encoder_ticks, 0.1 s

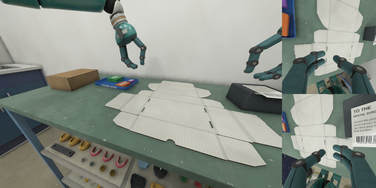R joints 101 58 -95 65 -47 71 -71, 579 -194 1010, 0 44 -90, 0 -90 -44, 19, tips 0 -19 145, 12 18 147, -12 18 147. L joints 85 55 -61 67 -70 83 -60, 579 189 1015, 1 -44 -90, 1 -90 44, 20, tips 0 19 145, 12 -18 146, -12 -18 146. Torso joints 482. Base. Head 20 26. Camera 195 32 1070, 85 31 -43, 35 -94 0
3193,2704,970,2792,1517,2852,1246,19,0,-19,145,12,18,147,-12,18,147,3010,2673,1351,2807,1247,2989,1360,20,0,19,145,12,-18,146,-12,-18,146,482,0,0,2048,2278,2338

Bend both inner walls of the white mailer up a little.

3192,2706,970,2793,1517,2852,1244,19,0,-19,145,12,18,147,-12,18,147,3011,2673,1351,2810,1246,2989,1363,20,0,20,146,12,-18,146,-12,-18,146,482,7,16,2047,2278,2338
